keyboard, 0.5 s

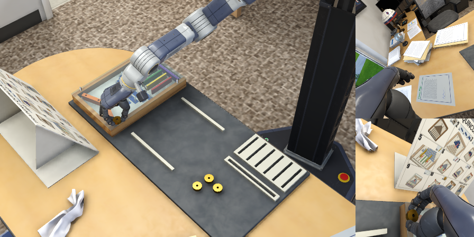R -237 1120 969, 1 100 -1, -98 1 -21, 17, tips 16 31 124, 25 63 125, 5 62 125, -10 43 56, -22 41 51. L 496 776 639, 0 100 0, 58 0 82, 96, tips 15 12 123, 21 -106 124, 4 -106 125, -13 -107 122, -28 -104 102. Base. Camera 1189, -3 76 65, 100 4 0

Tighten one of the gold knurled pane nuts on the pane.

R> a1 s1 e44 x15
